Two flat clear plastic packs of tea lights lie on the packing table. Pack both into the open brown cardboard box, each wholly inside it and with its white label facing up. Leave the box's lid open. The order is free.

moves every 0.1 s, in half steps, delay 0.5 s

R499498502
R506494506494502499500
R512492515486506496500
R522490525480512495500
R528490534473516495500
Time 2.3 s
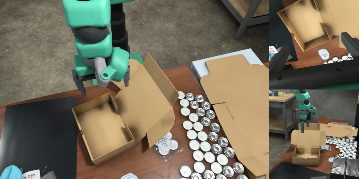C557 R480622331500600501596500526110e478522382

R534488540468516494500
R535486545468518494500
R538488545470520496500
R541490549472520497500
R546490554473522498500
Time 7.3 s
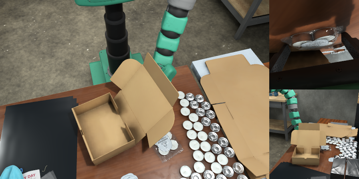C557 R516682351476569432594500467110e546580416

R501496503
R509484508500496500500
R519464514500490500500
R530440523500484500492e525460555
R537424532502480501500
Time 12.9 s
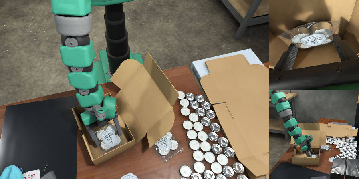C557 R478680314524586455588500547075e462569371

hold
hold
hold
R500496500
hold
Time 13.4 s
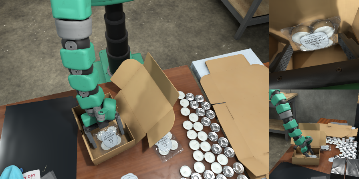C557 R478681314525586455588500547097e462570371

R500496500
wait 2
R502468501497502498500
R505436503494506499513
R514410508490510496500
R522404514490514494500
R527414514490514494500
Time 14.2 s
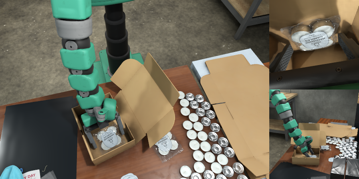C557 R478681314524586455588500547097e462569371

R530436516493514496500e526450526
R526450516495512497500e552452518
R524446517495514497500e562452522
R534434521493518496500
R545426523490522496500
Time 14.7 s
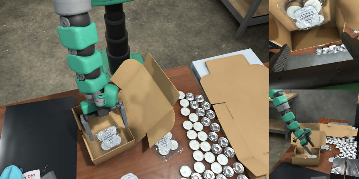C557 R482660315523580445592500538110e461553379

R554420524488526497500
R560420528489528498500
R572420528489530498500
R574426529489530498500
R576438526490530501500
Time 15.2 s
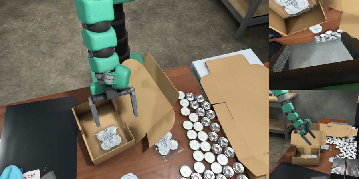C557 R490644319515575436597500524110e482539388

R576446521492528502500
R575460520494526501500
R570470515494524501500
R570476513494520501500
R563486516497520501500
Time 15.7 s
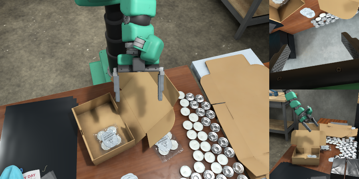C557 R508625326499568427600500498110e518530409

R555492513497518501500
R552496504497518501500
R551496501497518501500
R548500502497518501500
R550512498498520499500
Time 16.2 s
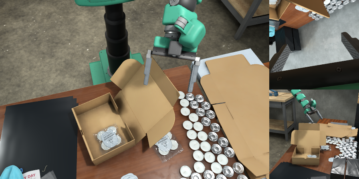C557 R529617331481564426597500475110e541541430

R550526495499522497500e510522450
R546532493499522497500e512528439
R530542493501522498500e509536435
R519548488501522498500e509544433
R516552486501522498500e512550435
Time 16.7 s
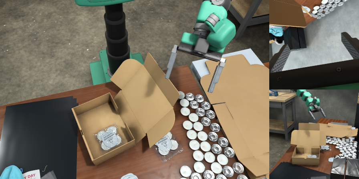C557 R541619331468562429591501460110e546544426

R508564484501522498500e516558437
R499576478502524497500e519566432
R485586474504526498500e516576432
R476588471505526496500e508578434
R465590469503524495500e496584439
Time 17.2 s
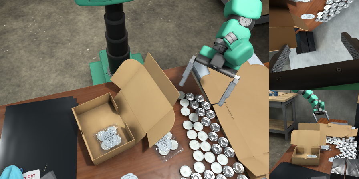C557 R549630329454563437581500441110e548554410

R456590468503522495500
R454588467501520494500
R456582468501518494500
R462572474501516494500
R471554478500510496500
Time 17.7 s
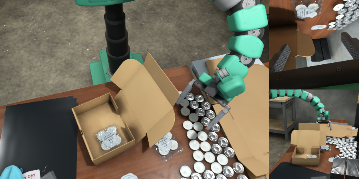C557 R544653321442566452564501423110e551575392

R483534485499504497500e502536489
R494516494e509508496
hold
R502494501
hold
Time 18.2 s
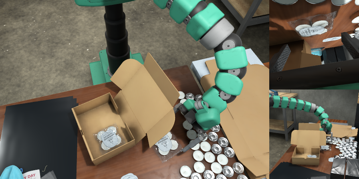C557 R532675313437569465549501413110e545599382

hold
R491512499
R483526497
R482528496
R489518495
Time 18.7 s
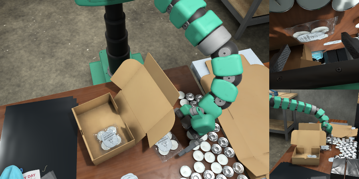C557 R532676313437569465549500413110e546600381

R495508497
hold
hold
hold
R500496500500500500475
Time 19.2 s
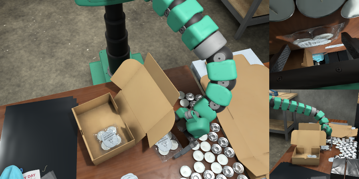C557 R529682312437569465549500413110e544605380

hold
hold
hold
R501496503500498500500
R512480503500492500495
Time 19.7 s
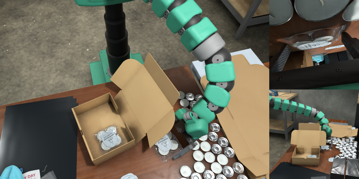C557 R529682311437569465549500413096e544605380

R525462501500486500500
R540440499501476498500
R548432502501470498500
R552422499500466500500
R554426500500464500500
